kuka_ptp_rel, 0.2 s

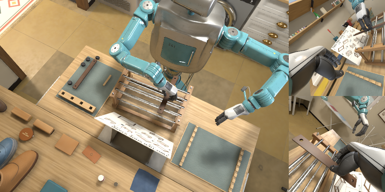R joints 78 13 -59 92 83 -81 -16, 444 49 238, 0 0 -100, 3 100 0, 15, tips 16 31 124, 21 61 125, 4 62 124. L joints 96 84 -82 108 111 -47 -23, 488 339 284, 23 -19 -95, -73 62 -30, 20, tips 15 -29 124, 21 -64 125, 4 -64 125. Torso joints 343. Base. Camera 971 71 1271, -41 -12 -90, -39 92 5

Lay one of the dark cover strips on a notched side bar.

R: PTP_REL {A1 1.47, A2 -7.82, A3 -2.03, A4 -7.36, A5 -2.19, A6 1.45, A7 0.11}
R: GRIP(0.1)
